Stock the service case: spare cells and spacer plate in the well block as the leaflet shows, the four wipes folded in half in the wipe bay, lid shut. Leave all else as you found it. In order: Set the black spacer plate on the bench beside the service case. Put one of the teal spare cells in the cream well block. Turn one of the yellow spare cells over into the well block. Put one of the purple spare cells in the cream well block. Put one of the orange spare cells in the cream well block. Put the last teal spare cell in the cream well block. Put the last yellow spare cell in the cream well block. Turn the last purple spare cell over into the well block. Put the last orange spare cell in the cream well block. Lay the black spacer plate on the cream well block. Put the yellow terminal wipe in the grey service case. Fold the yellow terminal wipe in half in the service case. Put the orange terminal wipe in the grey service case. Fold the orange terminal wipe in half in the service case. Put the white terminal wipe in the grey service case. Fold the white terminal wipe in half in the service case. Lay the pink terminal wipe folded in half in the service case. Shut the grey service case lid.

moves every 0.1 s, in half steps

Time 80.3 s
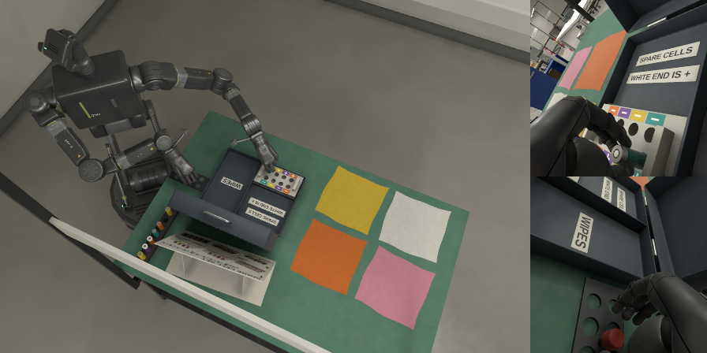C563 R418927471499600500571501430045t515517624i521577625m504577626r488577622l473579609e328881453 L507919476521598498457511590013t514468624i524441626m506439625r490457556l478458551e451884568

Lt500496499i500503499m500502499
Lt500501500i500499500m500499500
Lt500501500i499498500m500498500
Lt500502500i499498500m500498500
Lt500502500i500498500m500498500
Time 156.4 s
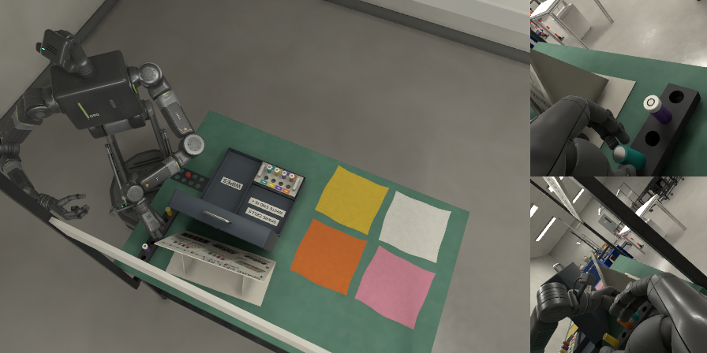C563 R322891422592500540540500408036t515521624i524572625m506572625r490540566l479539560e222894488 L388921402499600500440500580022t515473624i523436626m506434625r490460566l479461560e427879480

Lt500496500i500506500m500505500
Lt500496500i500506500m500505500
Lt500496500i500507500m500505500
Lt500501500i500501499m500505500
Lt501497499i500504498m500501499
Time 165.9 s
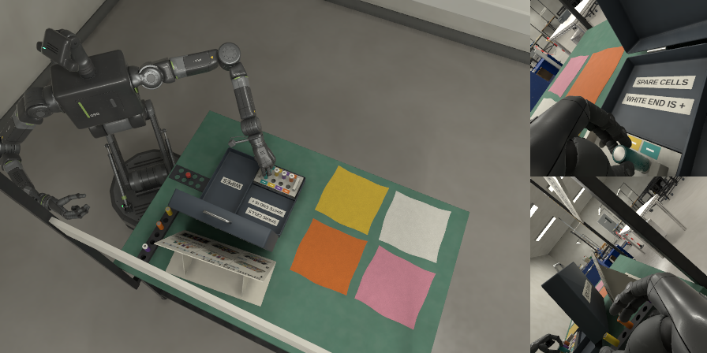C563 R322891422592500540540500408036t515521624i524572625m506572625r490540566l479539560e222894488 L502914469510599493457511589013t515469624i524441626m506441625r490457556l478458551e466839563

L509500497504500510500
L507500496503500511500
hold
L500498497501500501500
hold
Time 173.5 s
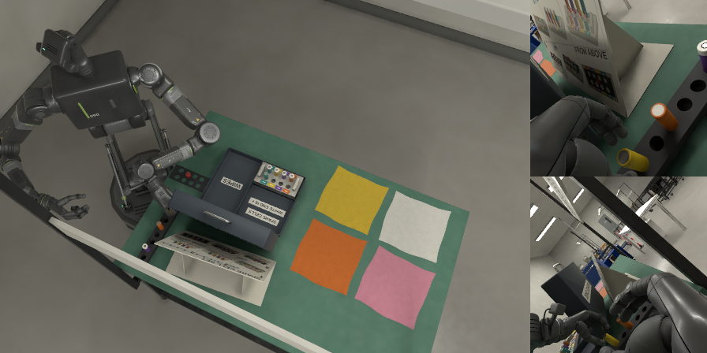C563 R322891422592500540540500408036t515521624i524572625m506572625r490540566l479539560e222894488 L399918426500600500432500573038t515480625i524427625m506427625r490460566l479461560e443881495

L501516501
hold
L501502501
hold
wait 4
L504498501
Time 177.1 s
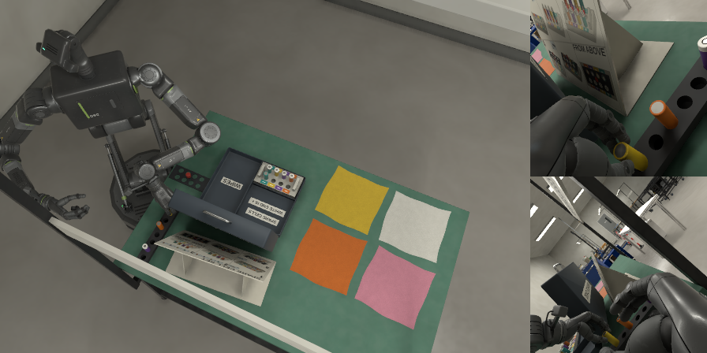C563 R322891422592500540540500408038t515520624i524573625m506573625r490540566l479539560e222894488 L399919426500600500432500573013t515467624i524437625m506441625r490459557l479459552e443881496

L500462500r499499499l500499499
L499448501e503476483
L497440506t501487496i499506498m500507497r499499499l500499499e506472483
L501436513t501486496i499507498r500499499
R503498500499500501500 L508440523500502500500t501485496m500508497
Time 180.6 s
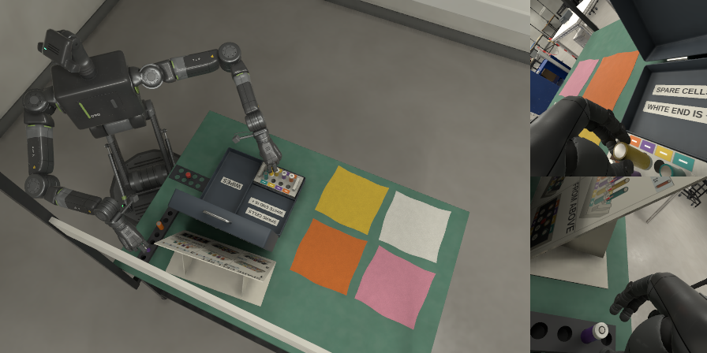C563 R379911386499600500569501427038t515520624i524573625m506573625r490540566l479539560e287870430 L509900466513599496457509590012t515466624i524438625m506441625r490457556l478458551e466839563

R511506492 L514496497
R506502497 L507496499
hold
hold
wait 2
L496496501
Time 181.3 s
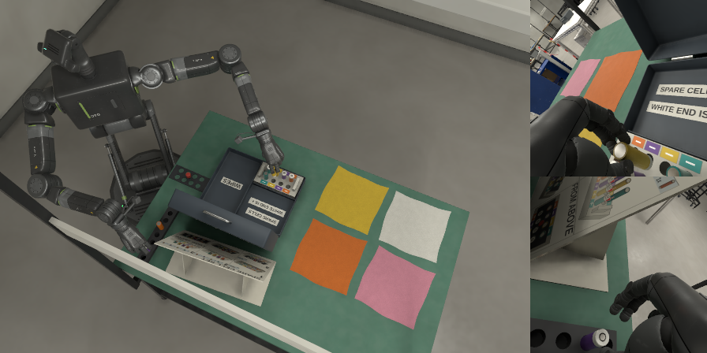C563 R381912385500600500569500427038t515520624i524573625m506573625r490540566l479539560e290871431 L511900466513599496457510590012t515466624i524438625m506441625r490457556l478458551e466840562

R497496503 L493494501
R496496504
hold
hold
hold
L497500503
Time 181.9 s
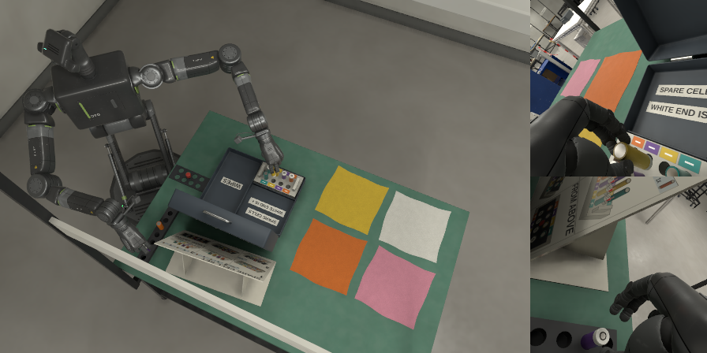C563 R380912386500600500569500427038t515520624i524573625m506573625r490540566l479539560e289871431 L510900466513599496457510590012t515466624i524438625m506441625r490457556l478458551e466840562

L497502503497500500500
L496508501
L496514501497500500500
L496522501497500500500
L497526503
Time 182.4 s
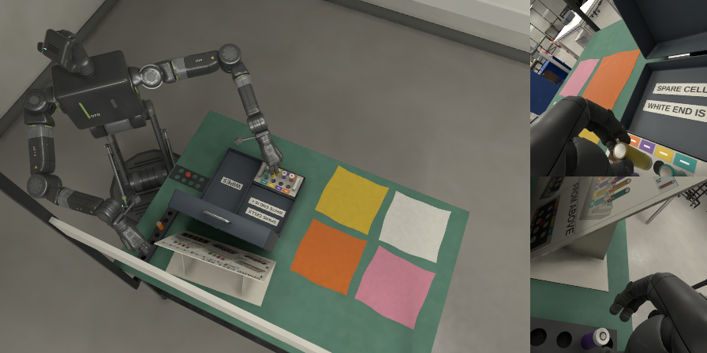C563 R380912386500600500569500427038t515520624i524573625m506573625r490540566l479539560e289871431 L510904466513599493457512589012t515467624i524438625m506441625r490457556l478458551e466840562

L499528501499500499500
L499526501
L497524503
L497518503
L497512500
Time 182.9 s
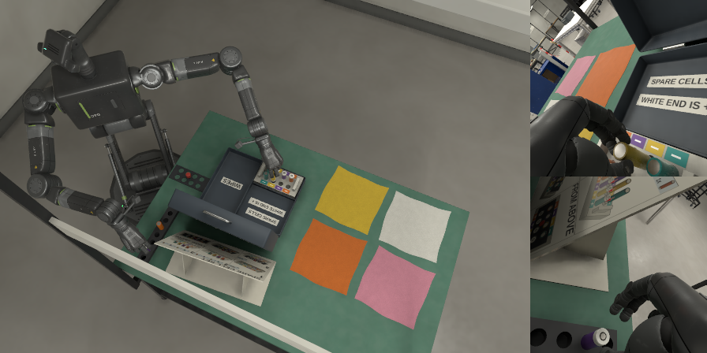C563 R380912386500600500569500427038t515520624i524573625m506573625r490540566l479539560e289871431 L510912466514599493457512589012t515467624i524438625m506441625r490457556l478458551e467842561

L497506500
hold
hold
hold
L497498500499500499500
L497500500
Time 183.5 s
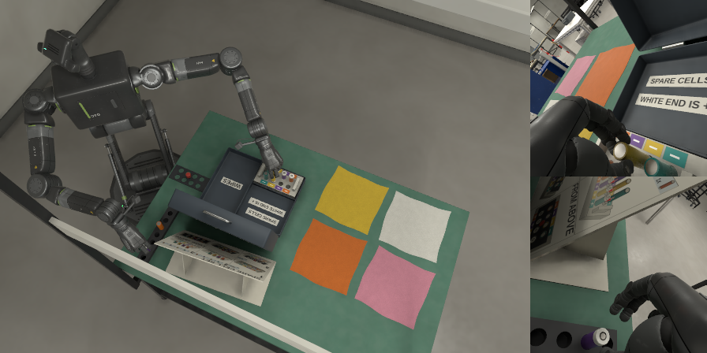C563 R380912386500600500569500427038t515520624i524573625m506573625r490540566l479539560e289871431 L510913466514599493457513589012t515467624i524438625m506441625r490457556l478458551e467842560

hold
L496500501
Lt502486496
L496498501
L497498500500500503500
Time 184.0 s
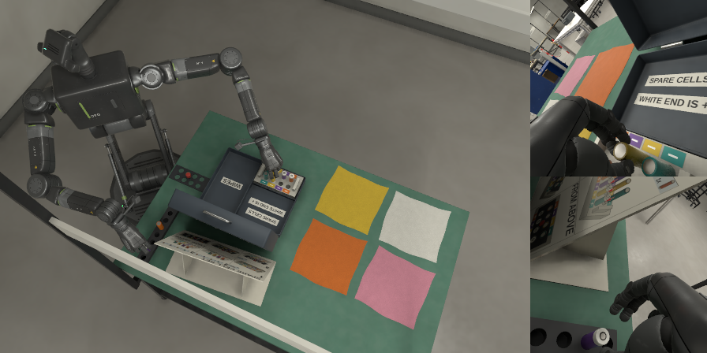C563 R380912386500600500569500427038t515520624i524573625m506573625r490540566l479539560e289871431 L510914466514599493457513589012t515467625i524438625m506441625r490457556l478458551e467842560

L500498500501500504500
L503496500504500507500
L506496500504500510500
L507498499503500511500
L506500497503500511500
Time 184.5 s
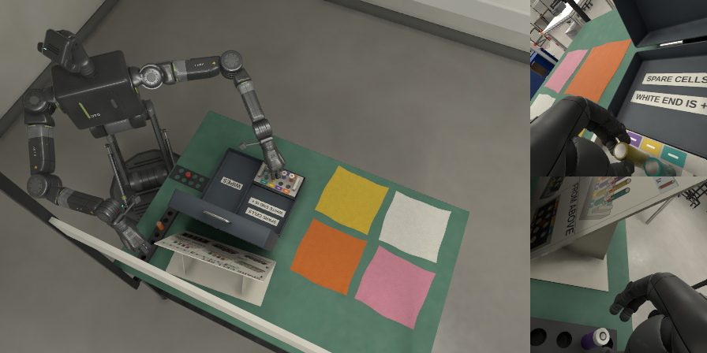C563 R380912386500600500569500427038t515520624i524573625m506573625r490540566l479539560e289871431 L511914466506600495456507590012t515467625i524438625m506442625r490457556l478458551e467844558

hold
hold
L499496501500500500500
hold
hold
L496498501
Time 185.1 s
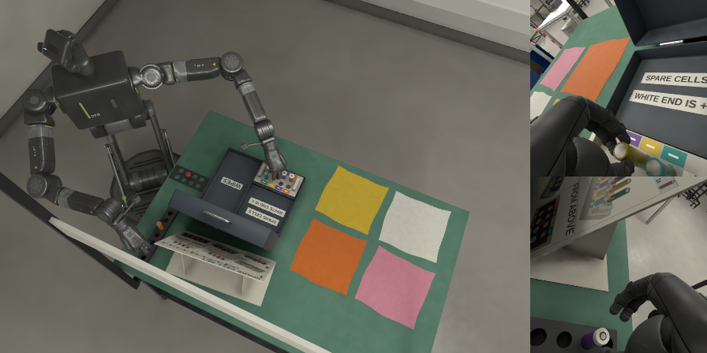C563 R380912386500600500569500427038t515520624i524573625m506573625r490540566l479539560e289871431 L512914465503600496456505590012t515467625i524438625m506442625r490457556l478458551e467846557

L496500501
L499502501
L499506501501500501500
L499510501
L499510501
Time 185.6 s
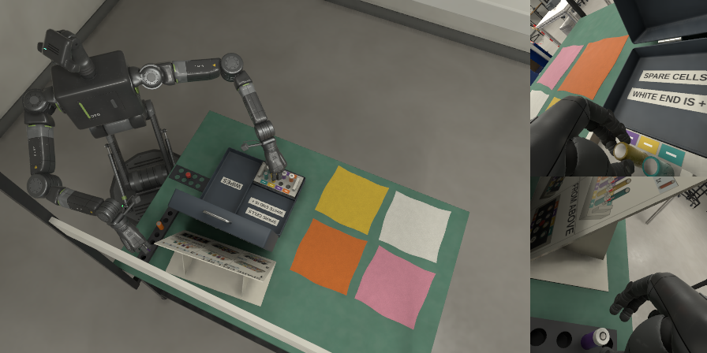C563 R380912386500600500569500427038t515520624i524573625m506573625r490540566l479539560e289871431 L512917465502600497456504590012t515467625i524438625m506442625r490457556l478458551e467847556

L499508501499500501500
L497506500500500503500
L497504500
L497502500
hold
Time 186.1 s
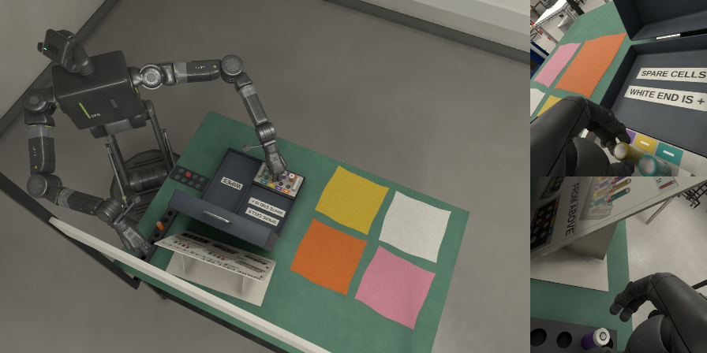C563 R380912386500600500569500427038t515520624i524573625m506573625r490540566l479539560e289871431 L512919465500600497456503590012t515467625i524438625m506442625r490457556l478458551e468848555

hold
Lt500486496i498508498
hold
Lt500490497i498506498m500505498
Lt500496499i500502499m500502499
Lt500501500i500499500m500499500
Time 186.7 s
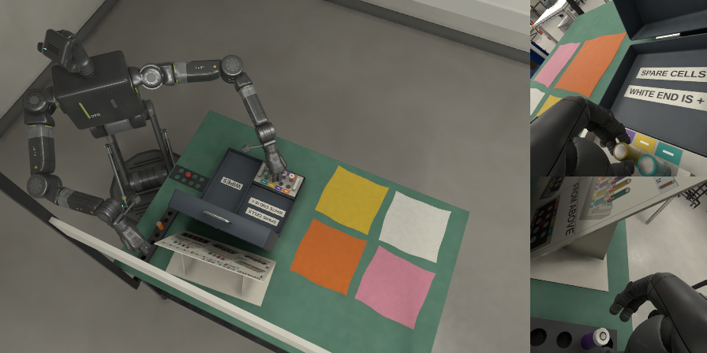C563 R380912386500600500569500427038t515520624i524573625m506573625r490540566l479539560e289871431 L512919465501600497456503590013t515467625i524437625m506441625r490457556l478458551e468848555

Li501499500
Lt500502500i500498500m500498500
Lt500502500i500498500m500497500
Lt500506500i500494500m500493500r500501501l500501501
Li500494500m500493500r500501502l500500503
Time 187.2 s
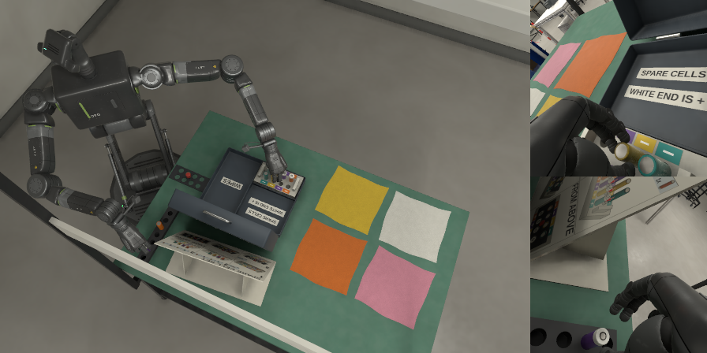C563 R380912386500600500569500427038t515520624i524573625m506573625r490540566l479539560e289871431 L512919465501600497456503590020t515471625i524434625m506437625r490457556l478458551e468848555

Li499497500r500502506l500501504
Li499501500r500501504l501503504
Lr500501507l501502505
Lr500501505
Lm501500500
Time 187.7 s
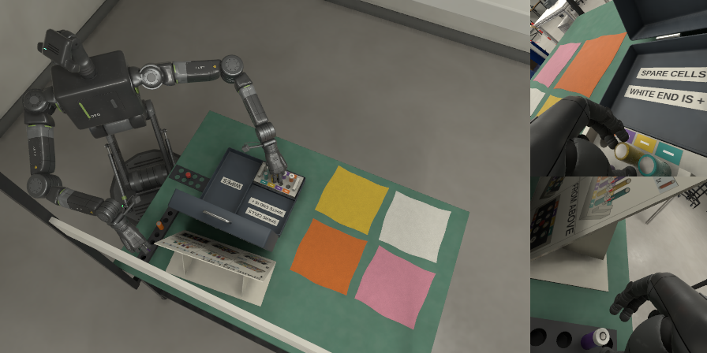C563 R380912386500600500569500427038t515520624i524573625m506573625r490540566l479539560e289871431 L512919465501600497456503590028t515475625i524432625m506432625r490459564l479461558e468848555

Ll500500502
Lr500500501
hold
R499506501
R497516503
R496528501
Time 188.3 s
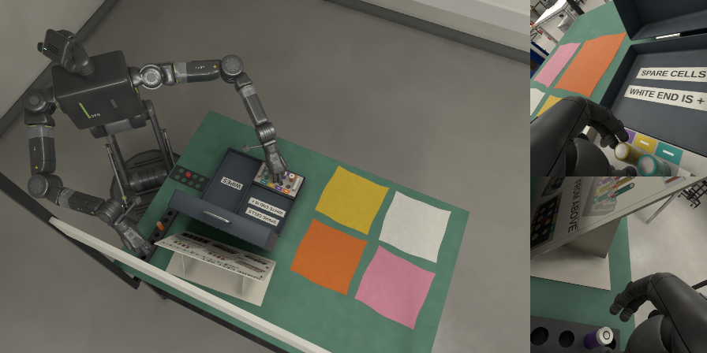C563 R380914386500600500569500427038t515520624i524573625m506573625r490540566l479539560e289872431 L512919465501600497456503590028t515475625i524432625m507432625r490460566l478461560e468848555

R496534501
R497530503
R497522503
hold
R499502501
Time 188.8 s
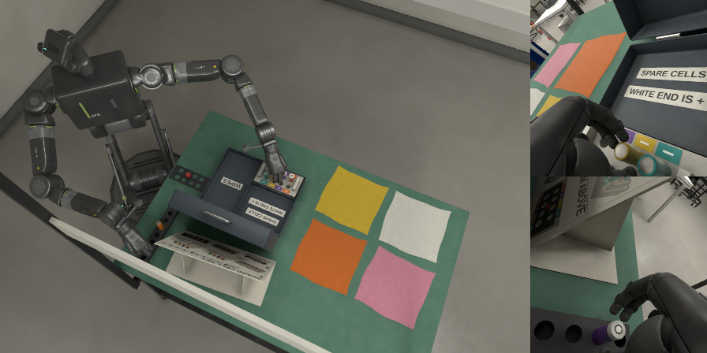C563 R380921386500600500569500427038t515520624i524573625m506573625r490540566l479539560e289875432 L512919465500600497456503590028t515475625i524432625m507432625r490460566l478461560e468848555

hold
R497498500
Rt500503500i500497500m500498500
Rt500505500i500495500m500496500
Rt500505500i500495500
Rt500505500i500495500m500496500
Rt500504500i500495500m500496500
